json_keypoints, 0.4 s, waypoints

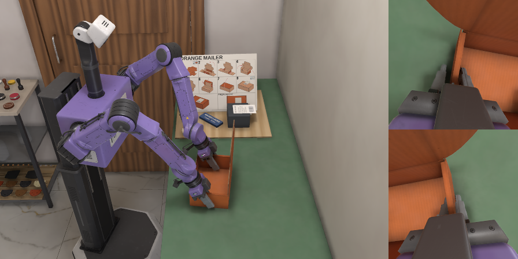R 552 -143 824, 48 5 -88, 12 -99 1, 14. L 525 86 824, 45 9 -89, 12 -99 -4, 34. Base. Camera 805 -1180 2000, -23 77 -60, 96 26 -3
{"right": {"points": [495.0, -149.4, 929.0, 550.4, -126.4, 823.7, 554.5, -160.0, 824.0]}, "left": {"points": [470.6, 75.7, 931.0, 528.0, 59.5, 823.4, 521.3, 113.3, 825.4]}, "base": [0.0, 0.0, 0.000]}

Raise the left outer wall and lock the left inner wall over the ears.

{"right": {"points": [498.3, -148.5, 920.8, 555.2, -126.5, 816.3, 559.1, -157.8, 816.6]}, "left": {"points": [471.1, 76.8, 936.5, 531.8, 57.3, 831.3, 525.1, 111.1, 831.5]}}
